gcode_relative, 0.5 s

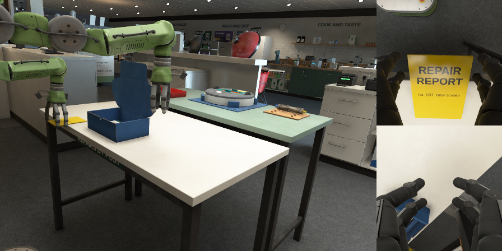R 563 -305 172, -1 0 -100, -76 -64 1, 43, tips 18 -30 147, 18 29 146, -18 30 146, -18 -29 146. L 393 252 11, -9 0 -100, 0 100 0, 118, tips 18 67 146, 18 -67 146, -18 -68 147, -18 67 147. Base. Camera -56 -1027 389, 70 65 -28, 69 -72 7

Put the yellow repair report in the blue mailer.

T1 G91 G1 X0.0 Y0.0 Z0.0 A0.0 B0.0 C0.0 S43.5
T2 G91 G1 X0.3 Y0.1 Z-3.7 A0.0 B0.0 C0.0 S102.7
T2 M100 (thumb) 0.0 -6.7 0.4
T2 M100 (index) 0.0 11.1 0.1
T2 M100 (middle) 0.0 10.8 0.5
T2 M100 (ring) 0.0 -11.4 0.1
